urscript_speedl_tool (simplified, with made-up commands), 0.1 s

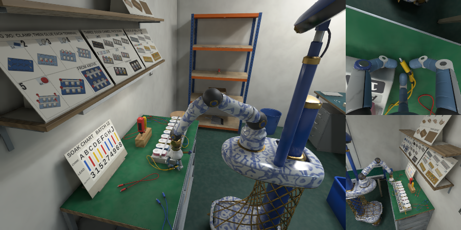R 18 833 935, 0 100 0, -45 0 -89, 30, tips 0 -23 133, 20 11 133, -20 11 133. Base. Camera 837, 0 43 90, 100 0 0

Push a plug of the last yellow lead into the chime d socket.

speedl(in_tool([-0.003, -0.001, 0.034, 0.00, 0.00, 0.00]), a=5)
rq_move(202)
set_thumb([0.000, 0.000, 0.000])
set_index([0.000, 0.000, 0.000])
set_middle([0.000, 0.000, 0.000])
set_base([0.000, 0.000, 0.00])
